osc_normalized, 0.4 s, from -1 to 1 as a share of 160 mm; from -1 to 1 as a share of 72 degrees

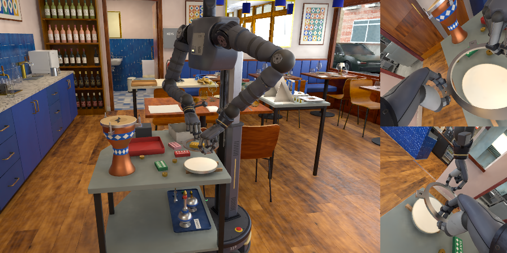R 205 143 148, 4 15 -99, 19 97 16, 10, tips 15 34 124, 24 58 125, 6 59 125, -10 43 56, -22 42 51. L 242 327 145, 1 0 -100, -98 20 -1, 19, tips 15 -29 124, 23 -64 125, 6 -64 125, -10 -43 56, -22 -42 51. Base. Camera 921 1419 666, -45 -84 -30, -88 47 0

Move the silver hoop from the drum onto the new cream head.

[-0.007, -0.009, -0.226, 0.000, 0.000, 0.000, 1.00, 0.000, 0.000, 0.000, 0.000, 0.000, 0.000, 0.000, 0.000, 0.000, 0.000, 0.000, 0.000, 0.000, 0.000, 0.000, -0.005, -0.003, -0.217, 0.000, 0.000, 0.000, 0.92, 0.000, 0.000, 0.000, 0.000, 0.000, 0.000, 0.000, 0.000, 0.000, 0.000, 0.000, 0.000, 0.000, 0.000, 0.000, 0.000, 0.000, 0.000]
